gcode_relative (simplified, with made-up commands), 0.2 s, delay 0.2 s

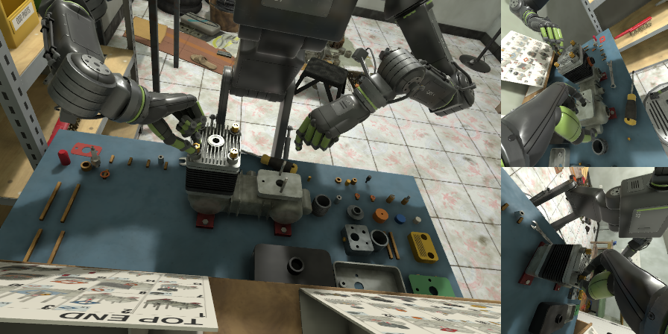R 469 -186 220, 20 63 -75, -95 30 0, 0, tips 16 43 122, 16 61 124, 6 44 69, -10 40 61, -21 39 56. L 373 73 181, -1 0 -100, -31 95 0, 39, tips 15 -10 124, 15 -84 125, 7 -43 74, -10 -40 66, -21 -39 60. Base. Camera 891 -154 662, -66 13 -74, -1 98 18

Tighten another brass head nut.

T1 G91 G1 X0.0 Y0.9 Z-1.0 A-0.1 B-0.1 C-8.4 S0.0
T1 M100 (thumb) 1.1 0.4 -0.7
T1 M100 (middle) 0.0 0.1 -1.8
T1 M100 (ring) 0.1 0.9 -0.8
T1 M100 (little) -0.1 1.3 -1.9
